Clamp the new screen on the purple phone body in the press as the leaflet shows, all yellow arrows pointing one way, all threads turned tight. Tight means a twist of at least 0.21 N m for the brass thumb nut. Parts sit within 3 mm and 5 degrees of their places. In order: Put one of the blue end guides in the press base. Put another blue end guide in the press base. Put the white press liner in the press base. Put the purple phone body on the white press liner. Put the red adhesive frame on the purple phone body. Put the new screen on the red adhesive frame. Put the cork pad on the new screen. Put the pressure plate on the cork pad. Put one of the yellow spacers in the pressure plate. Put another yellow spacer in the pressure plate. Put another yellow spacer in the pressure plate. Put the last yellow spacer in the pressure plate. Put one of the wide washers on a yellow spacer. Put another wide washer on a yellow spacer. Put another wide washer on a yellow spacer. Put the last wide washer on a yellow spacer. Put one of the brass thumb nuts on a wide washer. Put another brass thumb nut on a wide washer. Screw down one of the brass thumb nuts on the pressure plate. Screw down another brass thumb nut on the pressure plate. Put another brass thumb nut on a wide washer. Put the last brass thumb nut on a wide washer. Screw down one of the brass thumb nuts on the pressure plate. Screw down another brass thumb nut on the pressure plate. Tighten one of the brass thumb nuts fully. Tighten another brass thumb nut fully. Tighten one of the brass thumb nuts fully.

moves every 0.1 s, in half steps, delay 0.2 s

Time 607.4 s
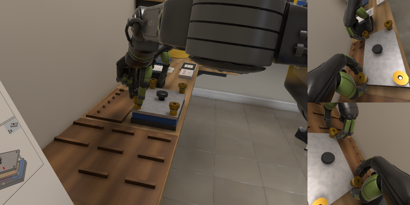C520 R503561468501600500414501450036t514521624i524572625m506572625r490540566l479539559e576491531 L494562422500600500530500405035t515478624i524428626m506428625r490460566l479460559e522504327

R500498500499474501500e502526507
R503498500
hold
R501496499500500500500
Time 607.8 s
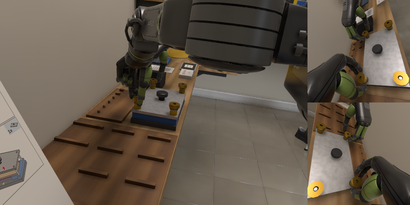C520 R502561468500600500427500432036t514521624i524572625m506572625r490540566l479539559e576496532 L494562422500600500530500405035t515478624i524428626m506428625r490460566l479460559e522504327

R501498499
Rt501504500i500496500m500496500
hold
Ri500496500m500496500
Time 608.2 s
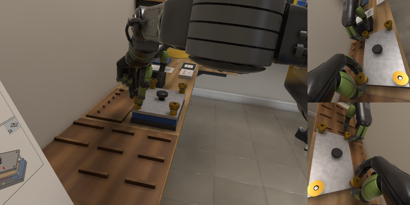C520 R502561468500600500427500432036t514521624i524572625m506572625r490540566l479539559e576497532 L494562422500600500530500405035t515478624i524428626m506428625r490460566l479460559e522504327

Rt500503500i500496500m500496500
Ri500496500m500496500
Rt500503500i500496500m500496500
Rt500498500i500496500m500496500
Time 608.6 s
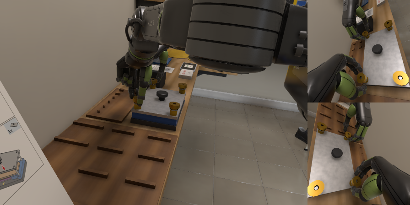C520 R503561468500600500427500432026t515525624i524566625m506566625r490540566l479539559e576497532 L494562422500600500530500405035t515478624i524428626m506428625r490460566l479460559e522504327

Ri500496500m500496500
Ri500495500m500501500
Rt500506499i499498499m500498499
Rt502521495i498492497m500491496r500500498l500500498
Rt503528491i498488495m500487494r500500497
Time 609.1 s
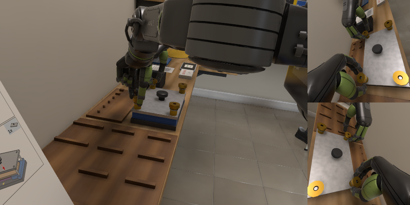C520 R502561468500600500427500432024t515524624i524562626m506563625r490540566l479539559e576497532 L494562422500600500530500405035t515478624i524428626m506428625r490460566l479460559e522504327

Rt502521494i498490497m500490496l501500497
R501498499500510500500t502524492i498488496m499488495r500500497
R501498499500524500500r500500497l501501498
R501498499500528500500l500500498
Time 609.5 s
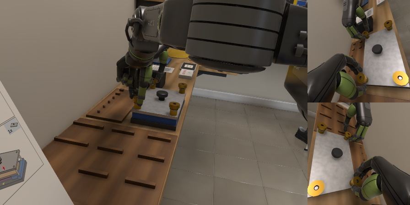C520 R503561468500600500426500433019t515528624i524561625m507562625r490540563l479539557e576497532 L494562422500600500530500405035t515478624i524428626m506428625r490460566l479460559e522504327

R501498499500528500500r500500497l500500498
R500498500500528500500t505525491i498488495m500487494l500500498
R500498500501528501500t507529489i497486494m500485493r500501497l500501498
R500498500501528501500t508532487i497485494m500484492l500501498
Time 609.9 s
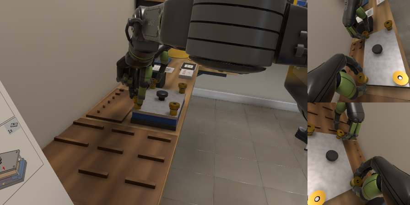C520 R503561468500600499413500451018t512528623i524560625m506562625r490540559l479540554e576494532 L494562422500600500530500405035t515478624i524428626m506428625r490460566l479460559e522504327

R501498501500530500500t510534486i496485494m499483492r500501498
R500498503501530499500r500501498l500501499
R500498503501528499500t512533486m499482491l500501499
R500498503500522500500
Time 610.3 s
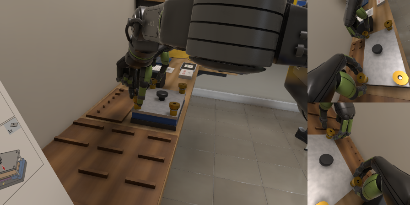C520 R503561468500600499405499468017t509529623i524560624m506562625r490541557l479541552e576493531 L494562422500600500530500405035t515478624i524428626m506428625r490460566l479460559e522504327

R500498503500516500500t515533485i497484493r499501499
R503498500500512500500
R503498500500510500500t515534485
R503498500501510499500
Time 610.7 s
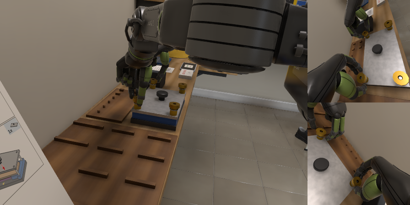C520 R502561468500600499402500481017t509529623i523560625m508561625r490542556l478542551e574493530 L494562422500600500530500405035t515478624i524428626m506428625r490460566l479460559e522504327

R501498499501510499500t516533485r500501500
R501498499501510501500
R503498500501510501500t517534485
R501498499500510500500
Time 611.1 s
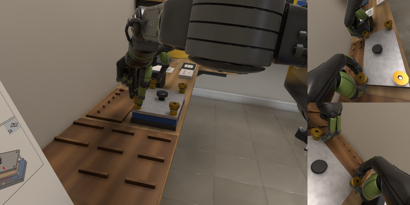C520 R502561468500600499401500488017t509529623i523560624m508561624r490543556l478542551e573493530 L494562422500600500530500405035t515478624i524428626m506428625r490460566l479460559e522504327

R501498499500510500500t518533485i497483493m497482491
R503496497500510500500
R503498497500512500500t519534485
R503498497500512500500
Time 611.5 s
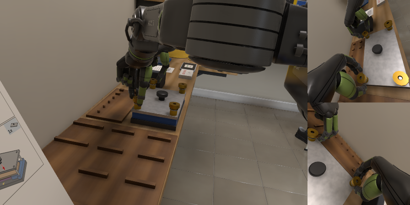C520 R502561469499600500400499494016t509529623i523561625m507561624r490543556l478542551e573493529 L494562422500600500530500405035t515478624i524428626m506428625r490460566l479460559e522504327

R503498497501510499500t520534484m498483491e491490492
R503498497501510499500
R503498497500512500500m499484492
R503496494500512500500t519534484i497481492m501492496
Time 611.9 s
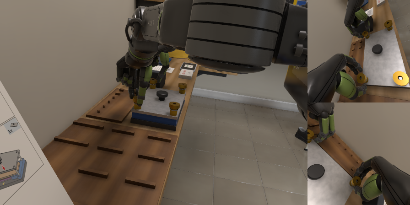C520 R502561469500600500400500501016t510529623i523561625m504559624r490543556l478542551e571492528 L494562422500600500530500405035t515478624i524428626m506428625r490460566l479460559e522504327

R501496493500510500500i497479491m502494497
R501498496500496500500
hold
Ri493479491m500492496
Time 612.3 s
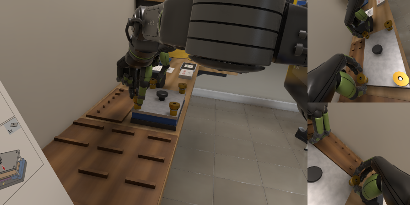C520 R503561470500600500400500507013t512531623i527562625m505556622r490543556l478542551e571492528 L494562422500600500530500405035t515478624i524428626m506428625r490460566l479460559e522504327

hold
hold
hold
Ri494477490m500494497
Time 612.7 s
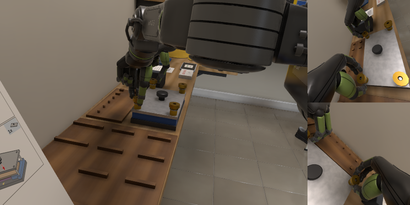C520 R503561470500600500400500504013t513530623i526563625m505555622r490543556l478542551e571492528 L494562422500600500530500405035t515478624i524428626m506428625r490460566l479460559e522504327

R501498499
hold
Ri501478491m500497499
Rt512531485m500502502
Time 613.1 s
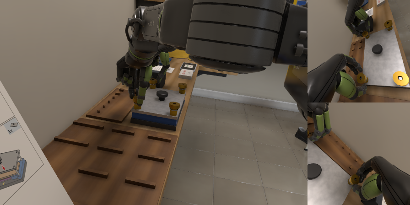C520 R503561471500600500400500504011t517531623i518563625m505551620r490543556l478542551e572492528 L494562422500600500530500405035t515478624i524428626m506428625r490460566l479460559e522504327

R498496487t509530486i501480492m500497498
hold
hold
R500496483499502501500t508527489i499481493m500499500
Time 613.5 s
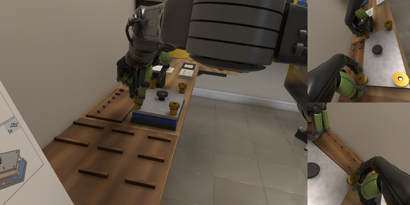C520 R503561471500600500400500505010t519532623i522563625m505549619r490543556l478542551e572492529 L494562422500600500530500405035t515478624i524428626m506428625r490460566l479460559e522504327

R498496482499504501500t504513496i500491497
R497496483499508501500t501500500i501500500m500502501
R498496484499512501500t502498500i501503500m500504501
R500498486500516500500t503497500i500505500m500506501
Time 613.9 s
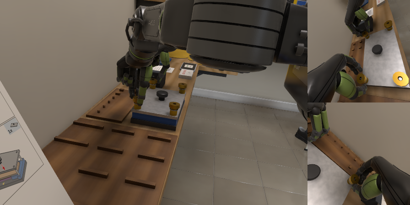C520 R503561471500600500400500508010t516531623i520563625m505547618r490543556l478542551e571492528 L494562422500600500530500405035t515478624i524428626m506428625r490460566l479460559e522504327

R501498487500520500500t503493500i501510500m500517504r500499502l500499501
R498496487499520501500t502492501i502507501m501525507r500498506l500499503
R498496487499518501500t500493501i502503500m502528508r500499504l501497504
R500498494501516499500t498498501r500497504l501499505
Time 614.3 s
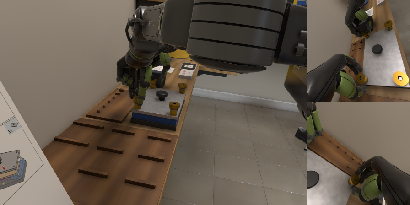C520 R503561470500600500402500522024t517524623i521571625m505555619r490542557l478541552e569492526 L494562422500600500530500405035t515478624i524428626m506428625r490460566l479460559e522504327

R503498500501512499500t498501500i501499500m500502501r500498504
Rm500496500l500500503
Rl500499502
Rr500501502l500500502
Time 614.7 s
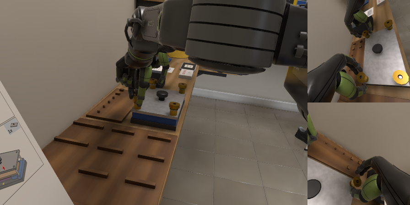C520 R502561469500600500405500532038t516521624i523572625m506575625r490539563l479540557e566492524 L494562421500600500530500405035t515478624i524428626m506428625r490460566l479460559e522504327

Rm500499500
R504496501 L501492499
R516480515500496500500 L504464493500498500500
R530464532500490500500e550488535 L508436483500492500500
R552458556500484500500e586492555 L522438449500472500500
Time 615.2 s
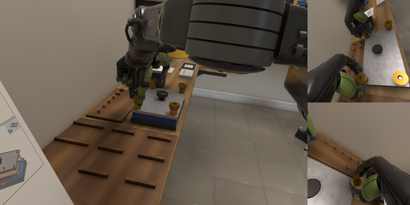C520 R503561469500600500405500532036t515521624i524572626m507572625r490540566l478539559e566491524 L494561422500600500530500405035t515478624i524428626m506428625r490460566l479460559e522504327

R569462572500478500500e616508568 L535456412500454500500
R576466579500476500500e634526566 L541470389500446500500
R573466579500474500500e638542553 L542476385500442500500
R572468578500474500500e636556538 L542480385499442499500
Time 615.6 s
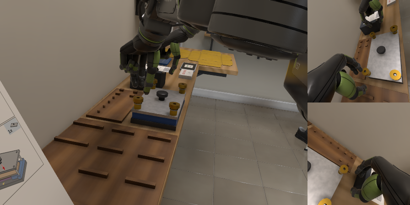C520 R513554480500600500402500521036t515521624i524572626m507572625r490540566l478539559e584491535 L498550411500600500548500412035t515478624i524428626m506428625r490460566l479460559e528497316

R572468578501476499500 L539482388499444499500
R563472567501478499500 L533484406499452499500
R549478553501482499500 L526488427499462499500
R526488531 L514492460499480499500
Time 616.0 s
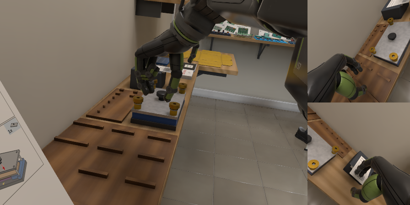C520 R529547497499600500400499502035t515521624i524572626m507572625r490540566l478539559e614502544 L507545387500600501580501440035t515478624i524428626m506428625r490460566l479460559e545497297

R507494510 L503498486499494499500
hold
hold
hold
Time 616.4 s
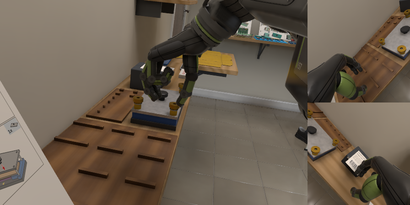C520 R536544504499600500400499494035t515521624i524572626m507572625r490540566l478539559e625509544 L510543377500600501589501455035t515478624i524428626m506428625r490460566l479460559e552499291

hold
hold
hold
hold
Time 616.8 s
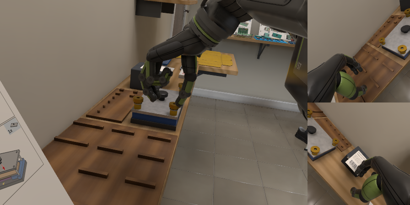C520 R535544504500600500400500494035t515521624i524572626m507572625r490540566l478539559e624509544 L510544377500600500589500455035t515478624i524428626m506428625r490460566l479460559e552498292

hold
hold
hold
hold
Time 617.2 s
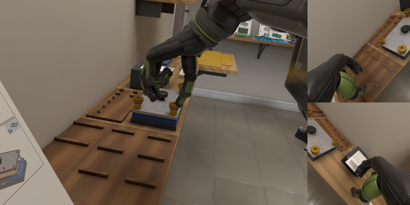C520 R535544504500600500400500494035t515521624i524572626m507572625r490540566l478539559e624509544 L510544377500600500589500455035t515478624i524428626m506428625r490460566l479460559e552498292

hold
hold
hold
hold
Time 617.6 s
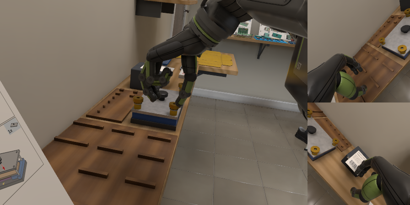C520 R535544504500600500400500494035t515521624i524572626m507572625r490540566l478539559e624509544 L510544377500600500589500455035t515478624i524428626m506428625r490460566l479460559e552498292

done
